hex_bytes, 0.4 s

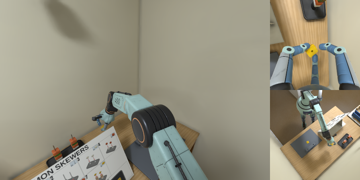R -208 579 604, -41 90 14, -15 -22 96, 33, tips 0 -25 147, 18 11 145, -23 14 146. Base. Camera 738, 0 47 88, 100 0 0

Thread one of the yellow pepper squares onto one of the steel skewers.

CAB6A382D74A7AD97CDFE800800800800800800800800800800800800
